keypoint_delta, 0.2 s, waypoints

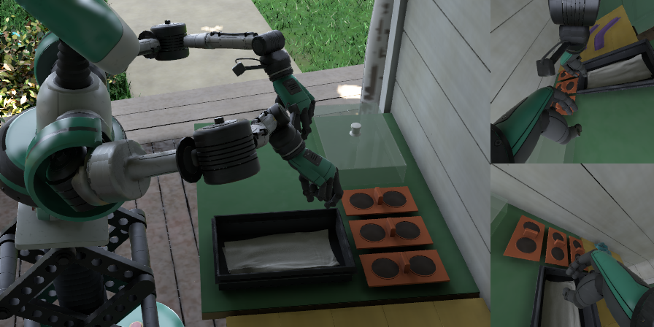R 160 930 1077, 4 100 -4, 93 -6 -35, 26, tips 15 26 124, 24 67 126, 6 67 126, -10 40 66, -22 39 59. L 103 873 1249, 2 100 -2, -59 3 80, 26, tips 15 -27 124, 24 -67 125, 6 -67 125, -10 -40 66, -21 -39 59. Base. Camera 1856, 0 61 79, 100 1 0

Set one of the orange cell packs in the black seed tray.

R554504532501500497496502511t500500500i500500500m500500500r500500500l500500500 L496493520499500497494501505t499500500i500500500m500500500r500500500l500500500 B500500500
